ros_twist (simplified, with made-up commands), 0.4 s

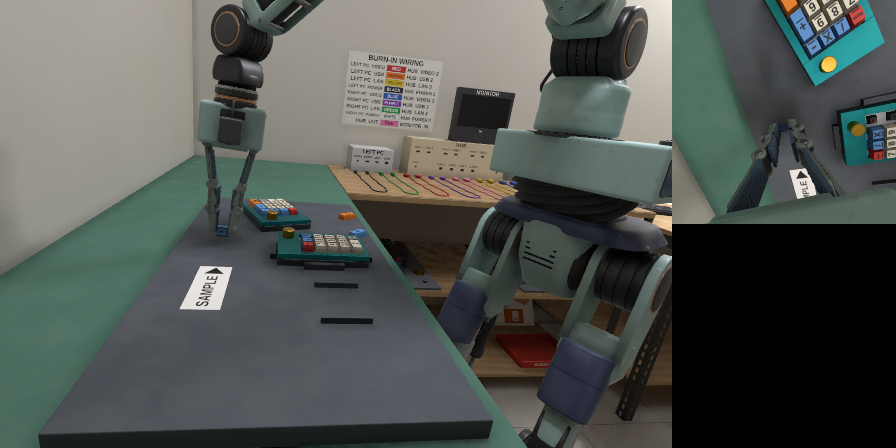R 573 -235 60, 8 -3 -100, -92 37 -8, 16. Camera 748 374 253, -52 -80 -29, -85 52 10

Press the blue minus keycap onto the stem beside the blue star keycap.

twist: {linear: {x: -0.009, y: -0.005, z: -0.002}, angular: {x: 0.60, y: -0.25, z: -0.15}}
gripper: {position: 0.000}
